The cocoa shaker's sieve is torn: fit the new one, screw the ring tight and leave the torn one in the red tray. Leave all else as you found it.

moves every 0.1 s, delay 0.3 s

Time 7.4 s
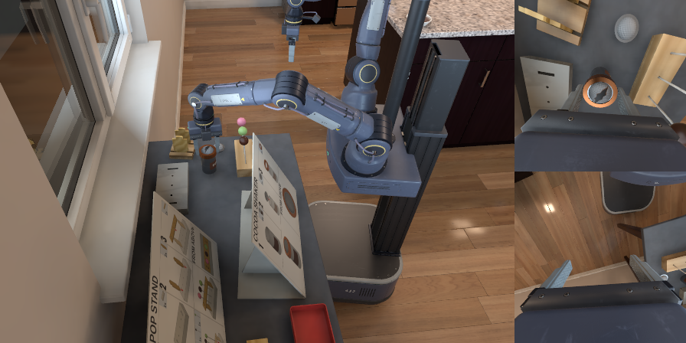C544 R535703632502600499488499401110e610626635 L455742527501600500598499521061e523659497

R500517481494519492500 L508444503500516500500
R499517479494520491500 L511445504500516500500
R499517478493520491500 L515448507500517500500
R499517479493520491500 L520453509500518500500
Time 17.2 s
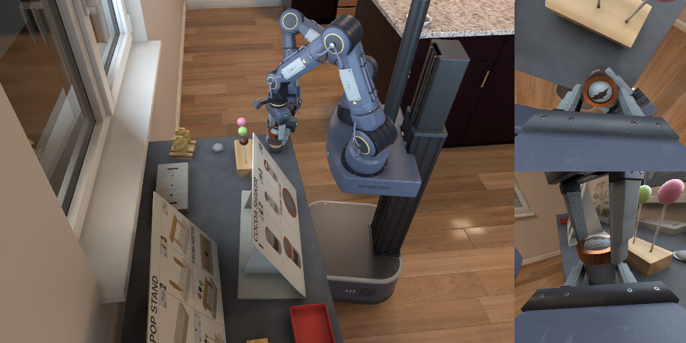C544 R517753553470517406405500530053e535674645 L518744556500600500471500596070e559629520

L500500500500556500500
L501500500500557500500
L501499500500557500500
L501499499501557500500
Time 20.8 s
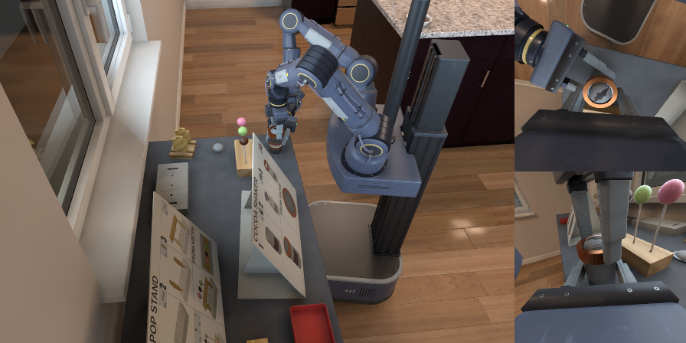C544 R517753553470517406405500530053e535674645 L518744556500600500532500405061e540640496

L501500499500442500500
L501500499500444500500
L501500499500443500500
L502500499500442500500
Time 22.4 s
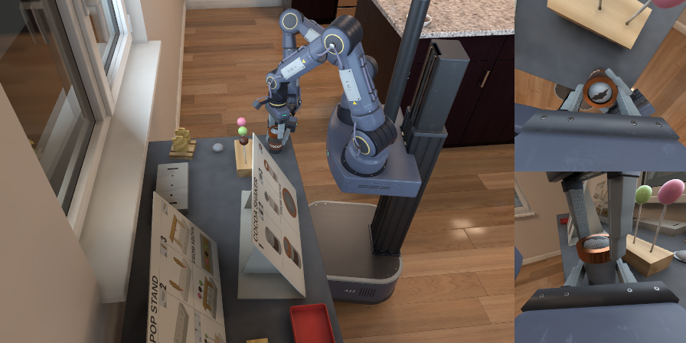C544 R517753553470517406405500530053e535674645 L518744556500600500448500586061e559629519

L502500500500465500509
hold
hold
L501499500500504500500
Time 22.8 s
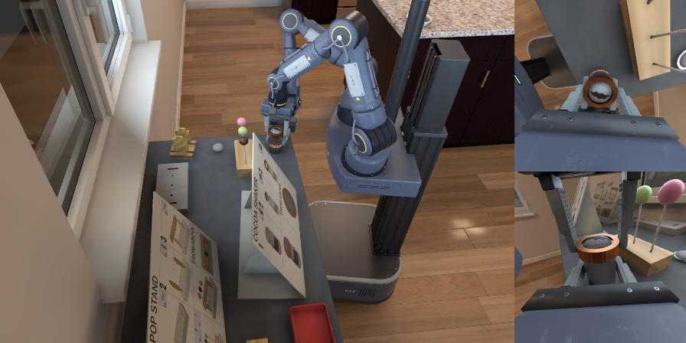C544 R517753553470516406405500530053e535674645 L518744556500600499403500525063e564629527

L501499500500523500500
L501499499500545500500
L500500499501555500500
L500500499500557500500
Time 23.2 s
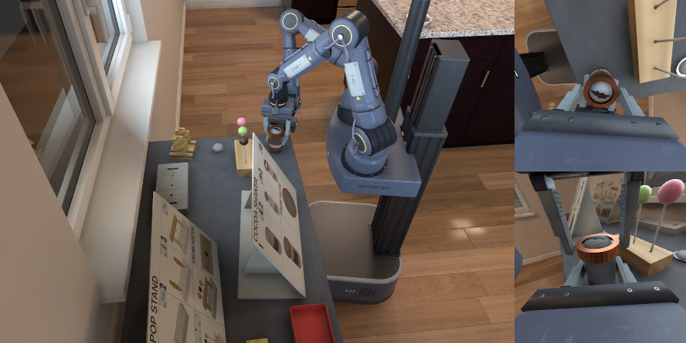C544 R517753553470517406405500530053e535674645 L518744556500600499404500526070e565629528

L501499499500557500500
L501499500500556500500
L501500500500556500500
L501500500500558500500
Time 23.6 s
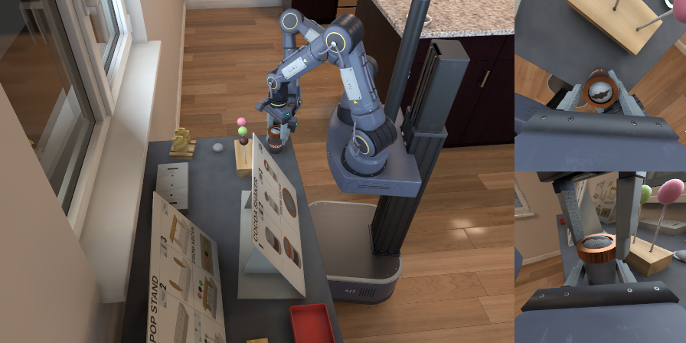C544 R517753553470517406405500530053e535674645 L518744556500600500452500588070e560629521

L501499499500557500500
L501499499500556500500
L501499499500557500500
L501500500500557500500
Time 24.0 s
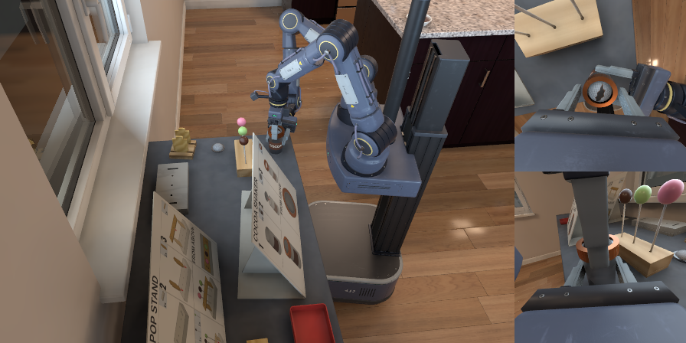C544 R517753553470517406405500530053e535674645 L518744556500600500532500595070e555630514

L501500500500557500500
L501500500500557500500
L500499499500557500500
L500499499500557500500
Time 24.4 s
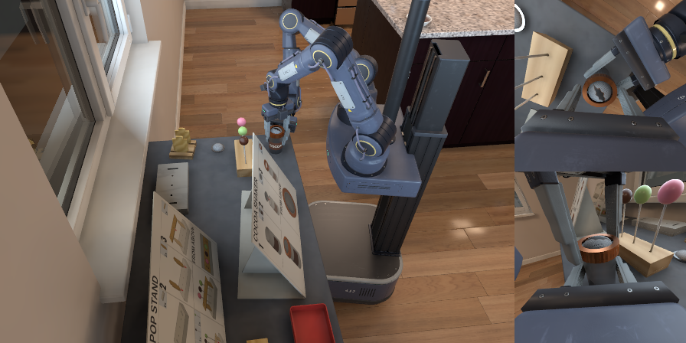C544 R517753553470517406405500530053e535674645 L518744556500600500592500540070e550632508

L501500499500558500500
L501500500500557500500
L501500500500556500500
L501499500500554500500
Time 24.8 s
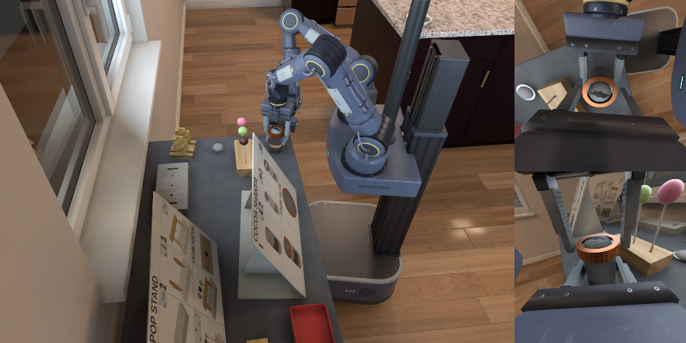C544 R517753553470517406405500530053e535674645 L518743556500600500591500458070e546635502

L501499499500533500500
L501500499500513500500
L501500500
L501500500500500500460
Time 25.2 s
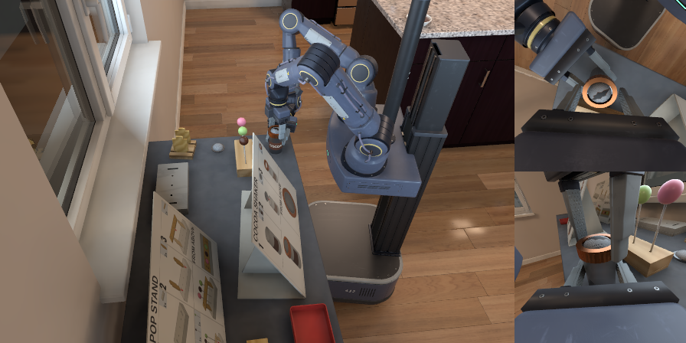C544 R517753553470517406405500530053e535674645 L518743556500600500535499406070e541639497

L500499500500500500460
L501499500500500500460
L501499499500499500460
L501499499500499500490
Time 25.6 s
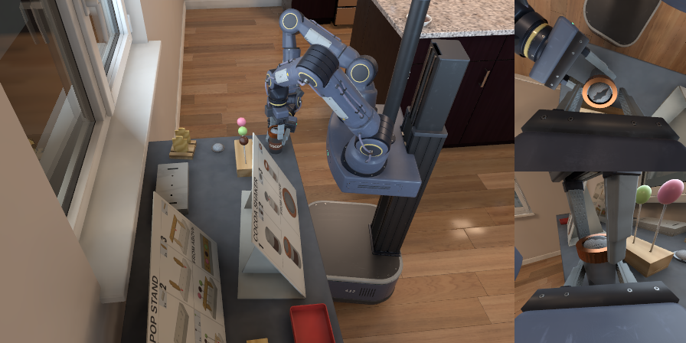C544 R517753553470517406405500530053e535674645 L518744556500600499530499405069e540640497

L501499499500500500490
L501499499500500500490
hold
hold
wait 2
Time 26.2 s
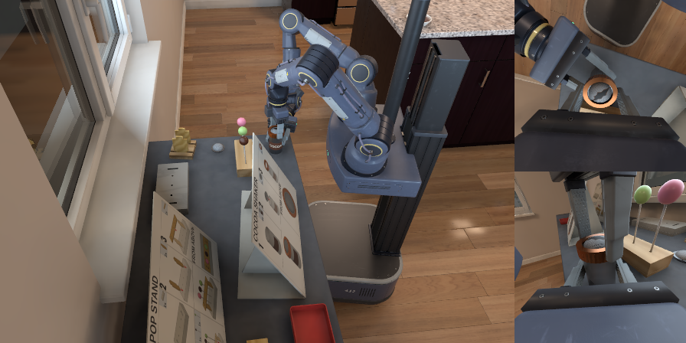C544 R517753553470517406405500530053e535674645 L518744556500600500531499405061e540640497

hold
L501499499500477500500
L501499499500453500500
L501499499500444500500
L501499499500443500500
L501499499500443500500
L501499499500444500500
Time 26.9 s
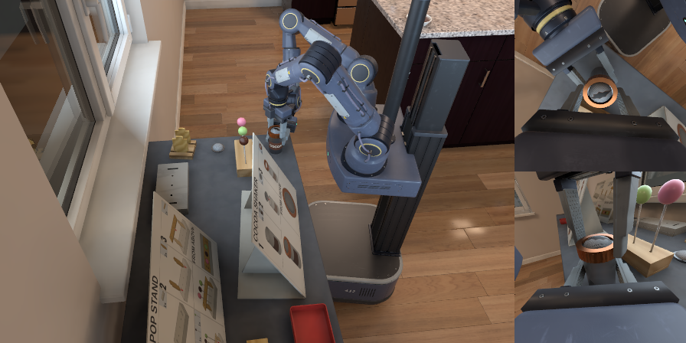C544 R517753553470517406405500530053e535674645 L518744556501600500568499427061e542638498

L501499499499443500500
L501499499499443500500
L502499499500443500500
L502499499500442500500
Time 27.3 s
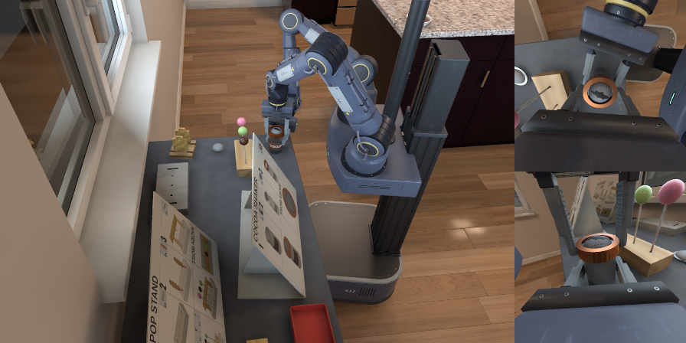C544 R517753553470517406405500530053e535674645 L518743556501600500600499501061e547635503

L502499499499443500500
L502499499499443500500
L502499499500443500500
L502499499500443500500
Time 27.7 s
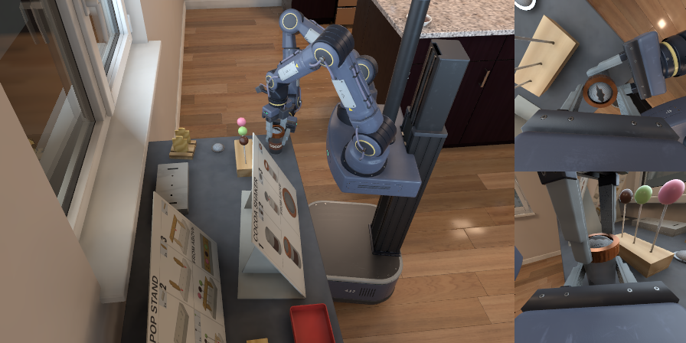C544 R517753553470517406405500530053e535674645 L518743556500600500566500575061e551632509

L502499499499442500500
L502499500499443499500
L502499500500443499500
L502499500500444500500
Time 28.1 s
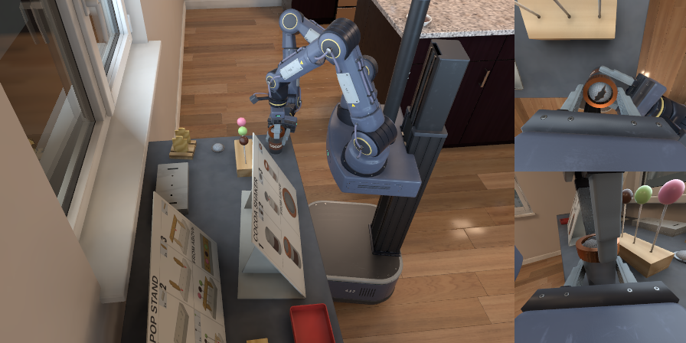C544 R517753553470516406405500530053e535674645 L518743556500600500488500599061e556630515

L502499500500443500500
L502499500500446500500
L501498500500466500500
L501497500
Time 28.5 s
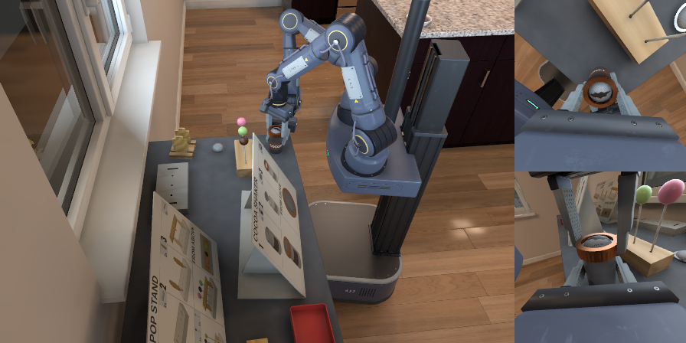C544 R517753553470516406405500530053e535674645 L518743556500600500418500558061e561629522

L501497500
hold
hold
L501494499
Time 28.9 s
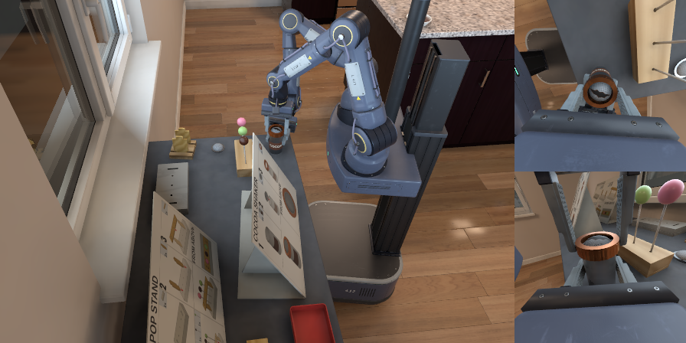C544 R517753553470516406405500530053e535674645 L518742556500600500402500520061e565629527

L501488498
L502478492500503500500
L503471483500505500500
L504473470500508500500
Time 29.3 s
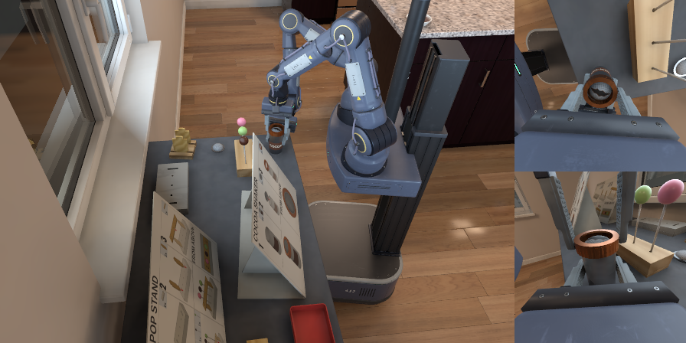C544 R517753553470516406405500530053e535674645 L518741556500600500402500521061e566628526

L506482459500511500500
L507498454500512500500
L507514455499512499500
L505531464499511499500
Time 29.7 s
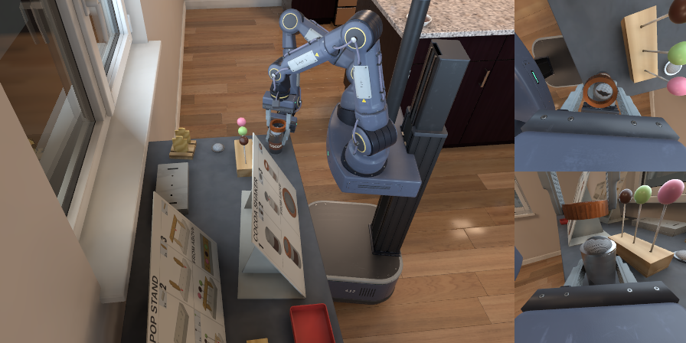C544 R517753553470516406405500530053e535674645 L519731547500600500405500530061e571624516

L504543473500510500500
L503550483500510501500
L503550490500509501500
L502544495500507500500
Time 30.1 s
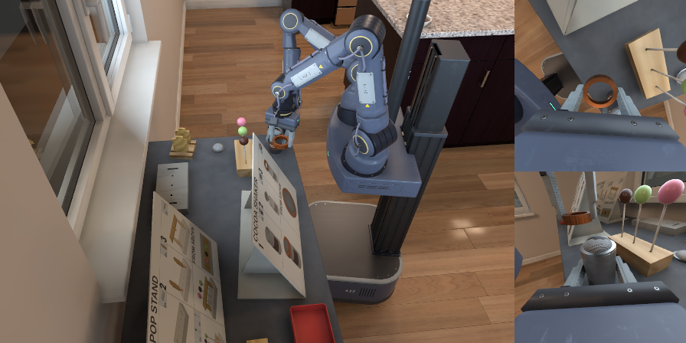C544 R517753553470517406405500530053e535674645 L521739531501600500411501546061e571624506

L501536497500505500500
L501523499
L501512500500501501515
hold
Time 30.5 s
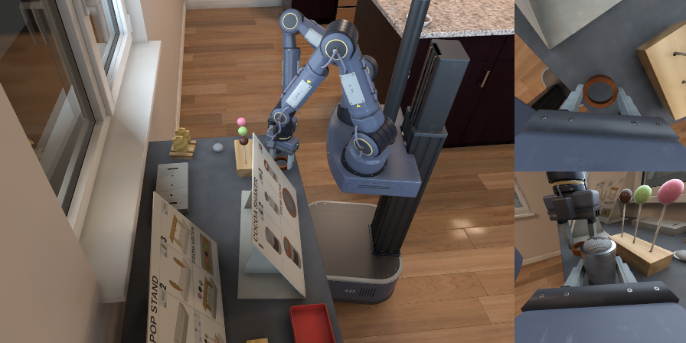C544 R517753553470517406405500530053e535674645 L522759527501600500417501556061e556630513

hold
hold
hold
L501500499
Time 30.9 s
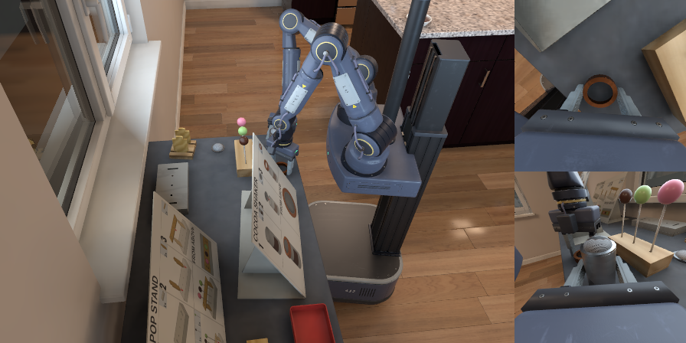C544 R517753553470517406405500530053e535674645 L522764527500600499418500557069e550633516

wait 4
L500492500500501500500
L500483501500503500500
L500469502500506500500
L500457503500510500500
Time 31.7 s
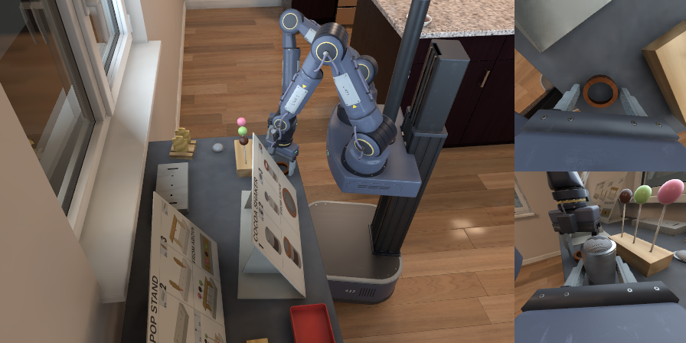C544 R517753553470517406405500530053e535674645 L522764526500600500418500557076e550633516

L500450508500513500500
L500449513500515500500
L498456522500517499500
L497465531500518499500
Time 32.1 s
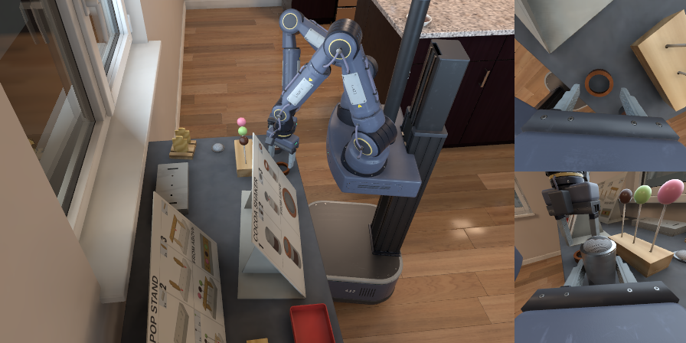C544 R517753553470516406405500530053e535674645 L522752527500600500423500564076e560627510

L496479537500518500500
L496490541500518500500
L497500539500516500500
L497506536500514500500
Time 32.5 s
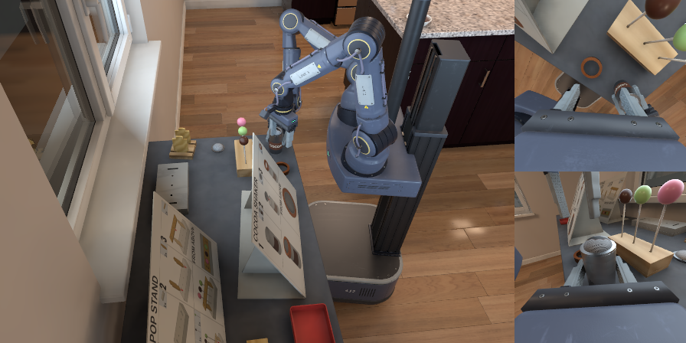C544 R517753553470517406405500530053e535674645 L521734536500600500441500580076e570624503

L498508524500509500500
L499507514501505500500
L500504506501502500500
hold
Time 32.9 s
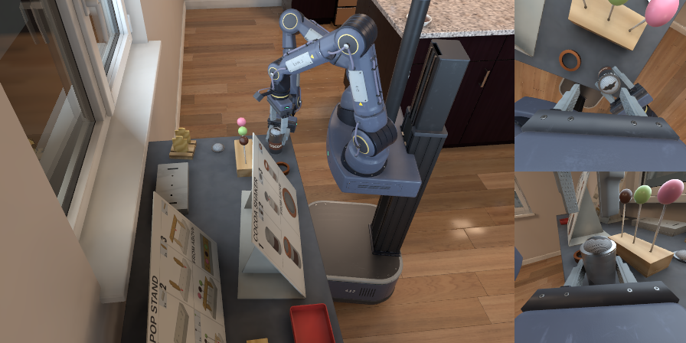C544 R517753553470516406405500530053e535674645 L519733553500600499461501592076e565626512

hold
hold
L500504499
L500509499500500500488
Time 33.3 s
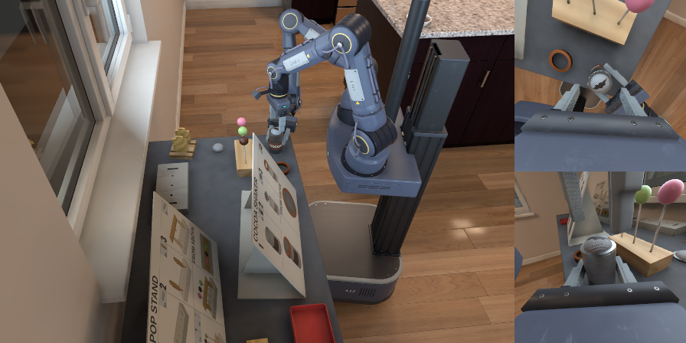C544 R517753553470517406405500530053e535674645 L518735557500600500466500594076e563627516

L500515499
L500518499
L500515499
L501508499
hold
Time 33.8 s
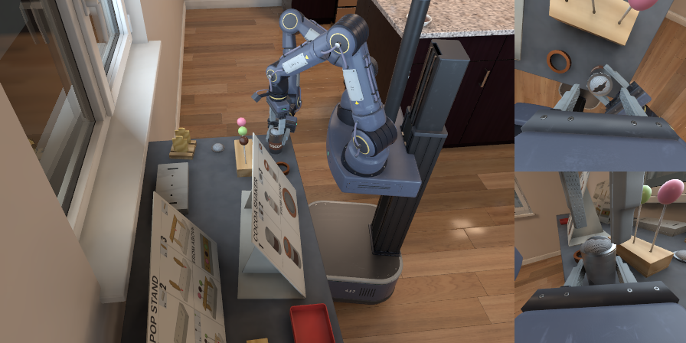C544 R517753553470517406405500530053e535674645 L518738557500600500466500594076e561628517

hold
hold
L500500499500500500484
hold
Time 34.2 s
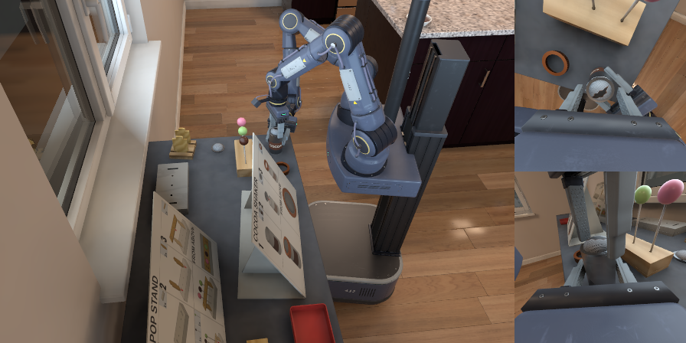C544 R517753553470517406405500530053e535674645 L518743556501600500466500594064e559629519

hold
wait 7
L501497499
L501492499
L501480497
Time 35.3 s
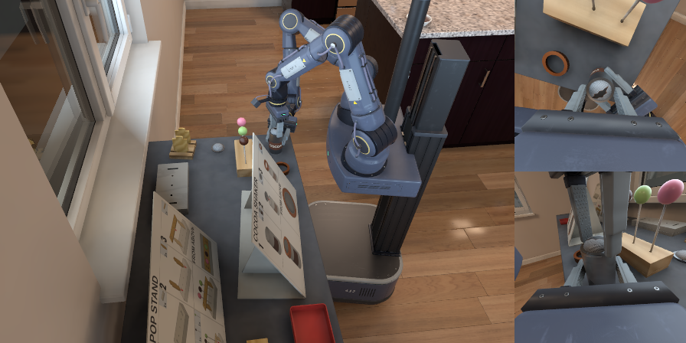C544 R517753553470517406405500530053e535674645 L518743556501600500466500594053e559629519

L501468494
L502458486
L503456477500501500500
L504460466
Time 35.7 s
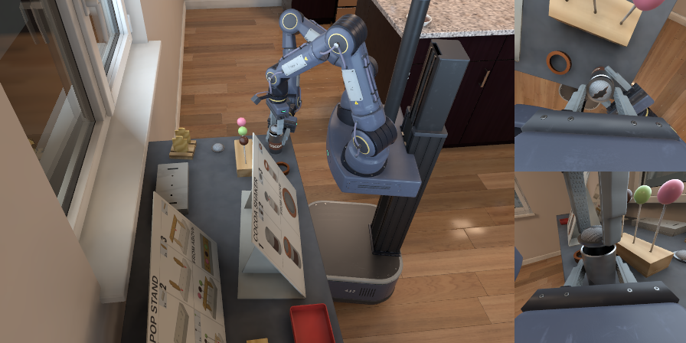C544 R517753553470516406405500530053e535674645 L518737556500600500466500594053e561628517

L505469456
L506481449
L506488445
L507494443499501500500
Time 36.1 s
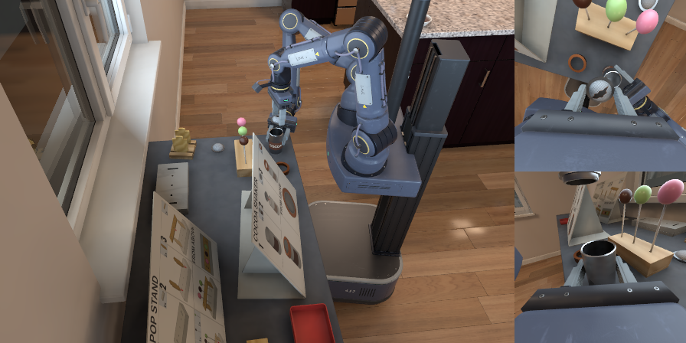C544 R517753553470517406405500530053e535674645 L519720545500600501467499594053e571624503

L507498444
L507500443
L506500444
L506499444499501500500
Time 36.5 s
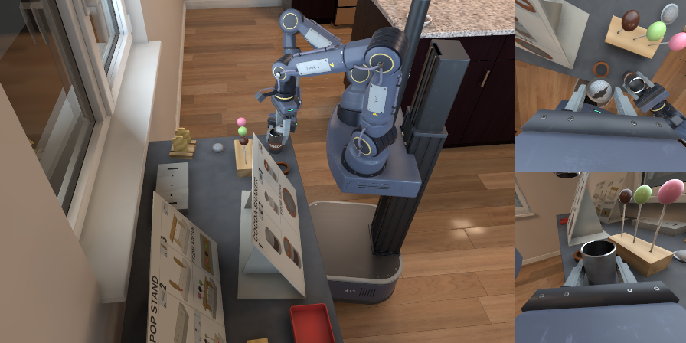C544 R517753553470517406405500530053e535674645 L521716521500600500467500594053e581623487

L506499444
L507500443
L506500444
L506499444
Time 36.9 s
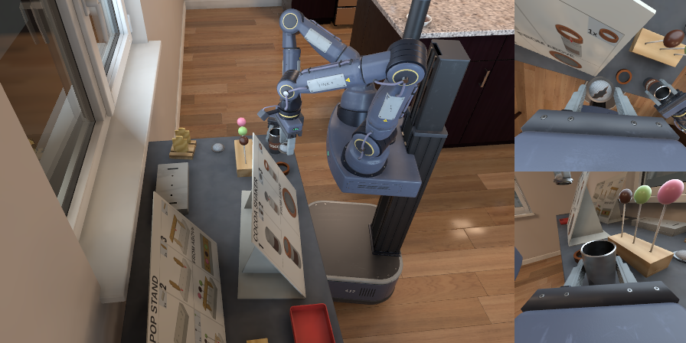C544 R517753553470517406405500530053e535674645 L524715498500600500468500595053e591626476

L506499444499501500500
L507499443e504501498
L506499444e498500501
L506499444
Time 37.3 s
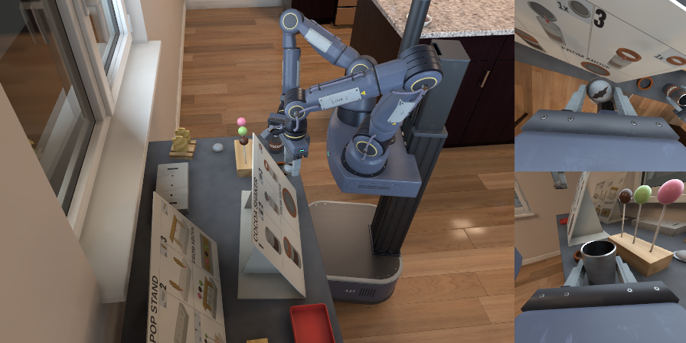C544 R517753553470517406405500530053e535674645 L526716474500600500468500595053e598627472

L506500443
L506499444499501500500
L506499445
L507499444
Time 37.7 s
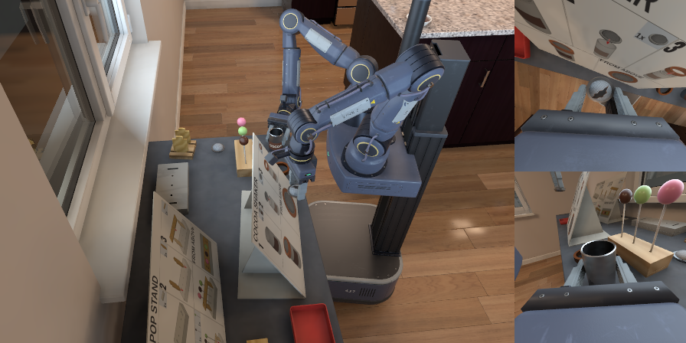C544 R517753553470517406405500530053e535674645 L529716449500600500469500595053e598627472

L507499444
L507499443
L506500444500501500500
L506501445
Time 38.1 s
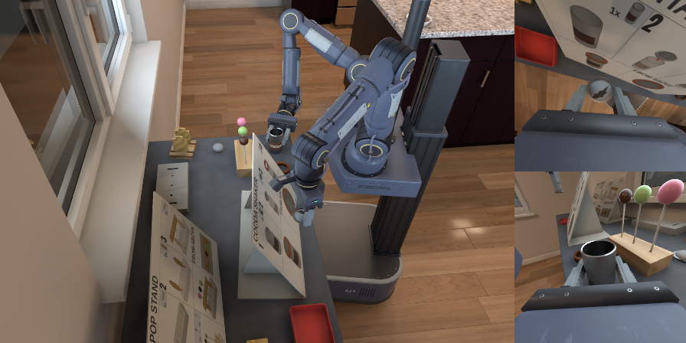C544 R517753553470517406405500530053e535674645 L531715426501600500470500595053e583626478

L507502444
L507507446499501501500
L507514449
L506525455
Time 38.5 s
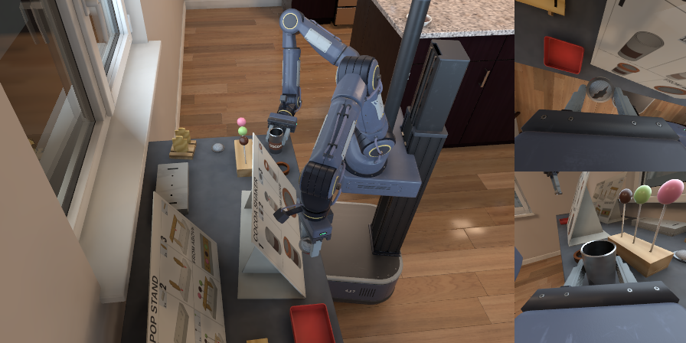C544 R517753553470517406405500530053e535674645 L533716402501600501471500596053e562633473

L505534460
L504542470499500500500
L503547479e489533479
L502548487
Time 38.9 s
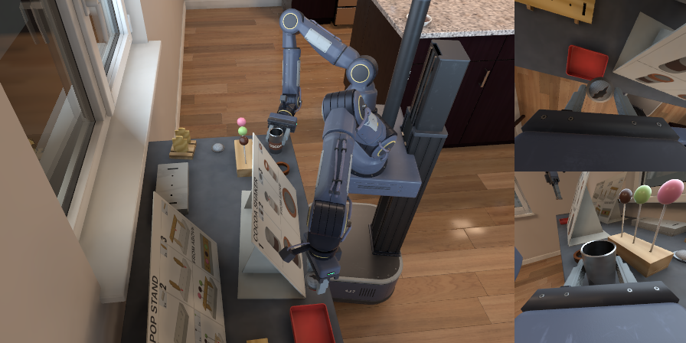C544 R517753553470517406405500530053e535674645 L536724381500600501472500596053e553648457

L502547492
L502535497
L501521500
L500508501500501500500
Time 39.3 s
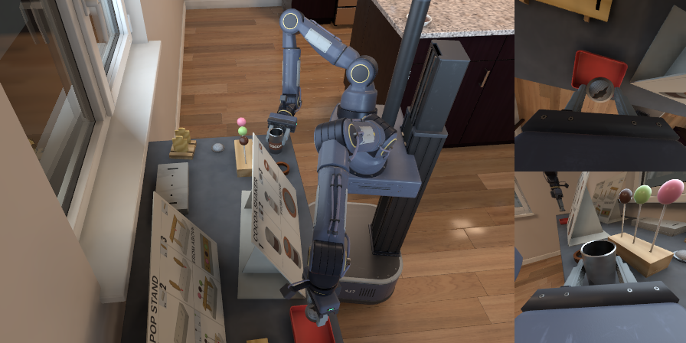C544 R517753553470517406405500530053e535674645 L537744372501600500472500596053e549662447

hold
L501499501
hold
hold
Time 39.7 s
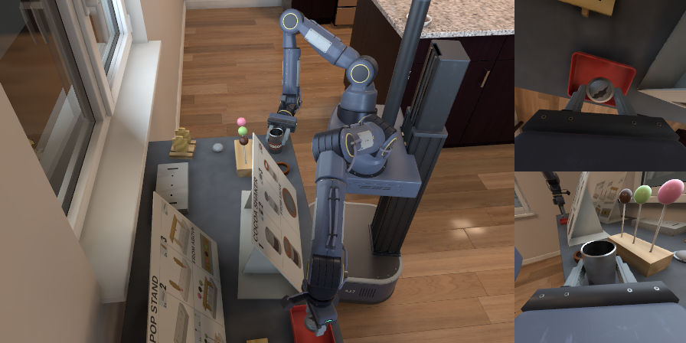C544 R517753553470517406405500530053e535674645 L537753372501600500473500596053e548667444

hold
L501498501
L500498502
L500498502
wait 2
L501502501
L501506501
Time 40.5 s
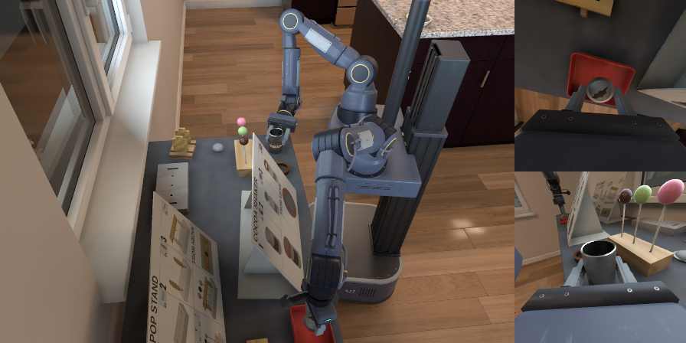C544 R517753553470517406405500530053e535674645 L537752372501600500473500596053e548667445

L501513501
L501518500
L501519500
L501516501
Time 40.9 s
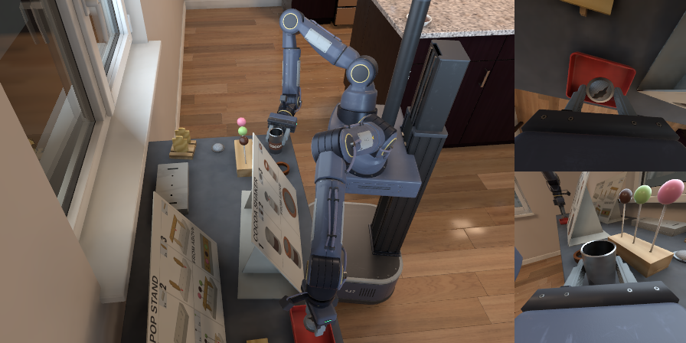C544 R517753553470517406405500530053e535674645 L537754372501600500473500596053e548668444

L501510501
L501505501499500500512
L501501501
hold
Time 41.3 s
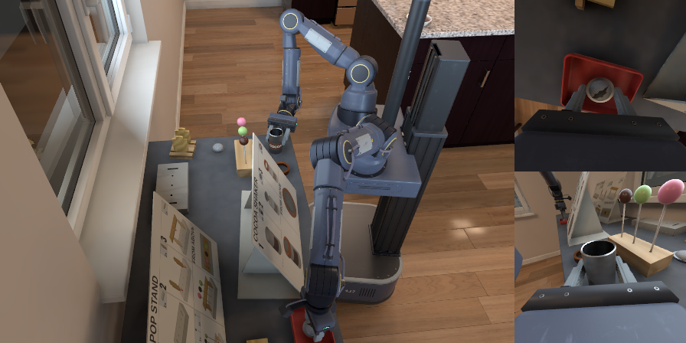C544 R517753553470517406405500530053e535674645 L537762372501600500473500596053e547671443

hold
hold
hold
L500491500
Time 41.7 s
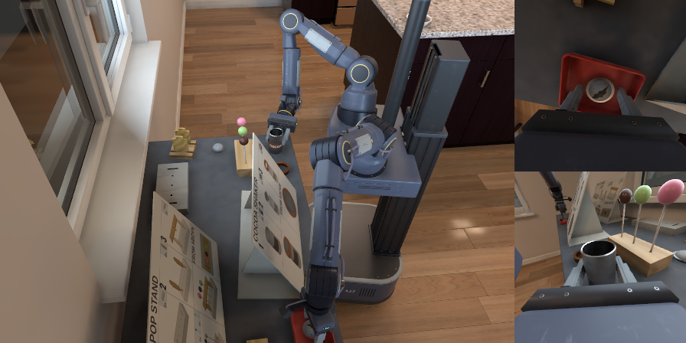C544 R517753553470517406405500530053e535674645 L537763372501600500472501596065e547672443

L500481501500501501500
L501466501500505501500
L501454503500509500500e504479509
L499446505500511500500
L498444507500513500500
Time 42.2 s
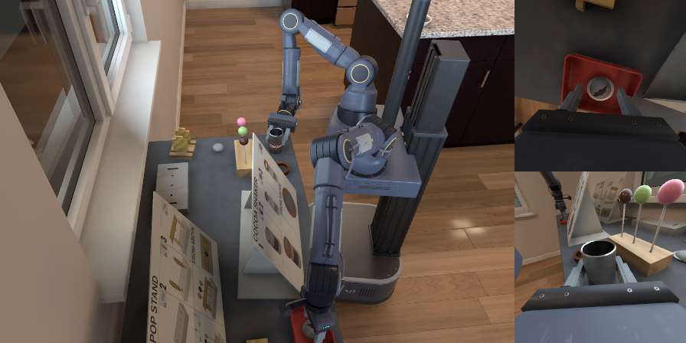C544 R516753553470517406405500530053e535674645 L537760372500600499473501596065e547670443

L498443510500514499500
L495445514501515499500
L493446519501515500500
L492449523500515500500
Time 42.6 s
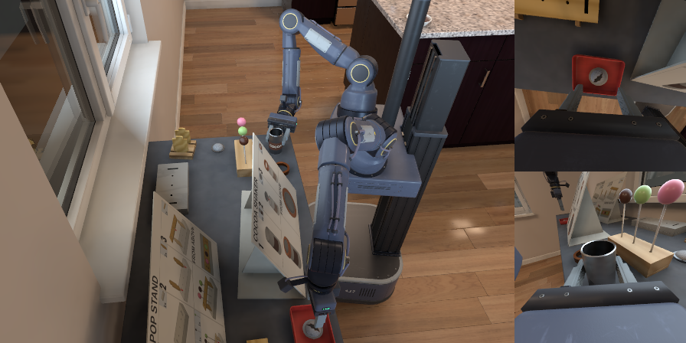C544 R516753553470517406405500530053e535674645 L536738373500600499489501599065e550659448

L490453528500515500500
L489458532500516500500e508476524
L487463535501517500500
L486467538501518500500
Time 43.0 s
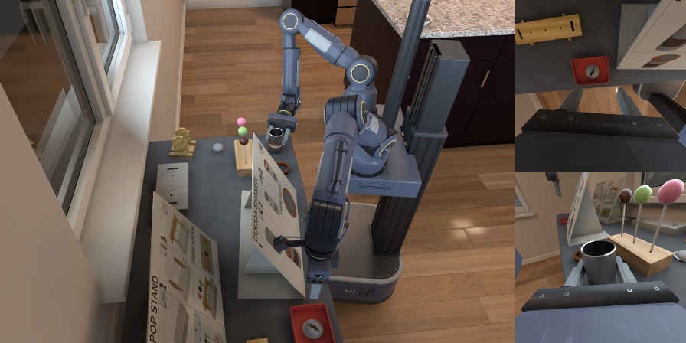C544 R516753553470517406405500530053e535674645 L533716381500600499511501599065e555648456

L485474541500519500500
L484478544500520500500
L482483546500520500500
L482487545500519500500
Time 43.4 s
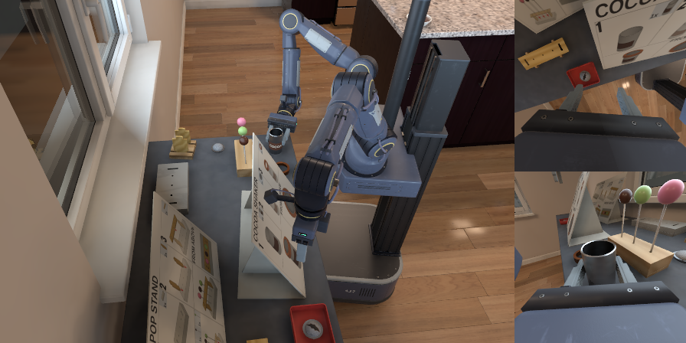C544 R516753553470517406405500530053e535674645 L527700395500600500535500594065e560638466

L482491547501519500500
L482494548501520499500
L482497548500520499500
L482498548500519500500
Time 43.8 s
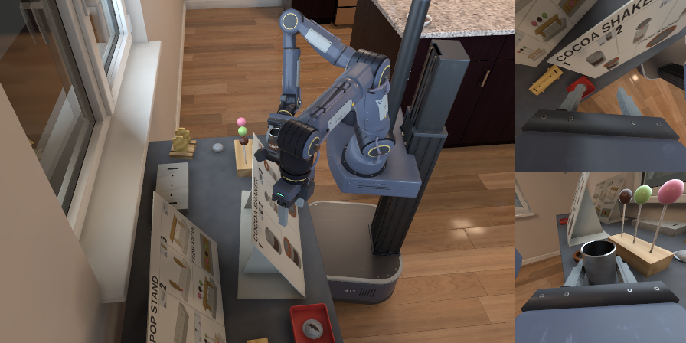C544 R516753553470516406405500530053e535674645 L519693414500600499560501580065e569630475

L482499548501519500500
L481499549501520500500
L482500548501520500500
L482500549500520500500
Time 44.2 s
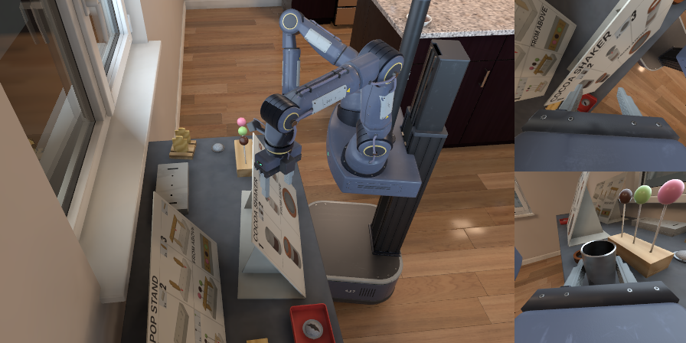C544 R516753553470516406405500530053e535674645 L511691434501600499581500559065e576627478

L481500549500520500500
L482499548501519500500
L482499548501519500500
L482499547500519501504e487500513
